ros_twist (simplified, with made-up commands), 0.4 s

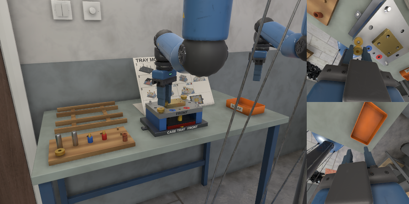R 354 -361 184, 0 0 -100, 53 -85 0, 37. L 394 118 136, 0 1 -100, 40 -91 -1, 28. Base. Camera -254 520 384, 83 -46 -31, -48 -88 -1

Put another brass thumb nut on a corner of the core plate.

right_twist: {linear: {x: 0.000, y: 0.000, z: 0.000}, angular: {x: 0.00, y: 0.00, z: 0.00}}
right_gripper: {position: 0.037}
left_twist: {linear: {x: -0.004, y: -0.153, z: 0.002}, angular: {x: 0.00, y: 0.00, z: 0.70}}
left_gripper: {position: 0.018}
cmd_vel: {linear: {x: 0.000, y: 0.000}, angular: {z: 0.000}}
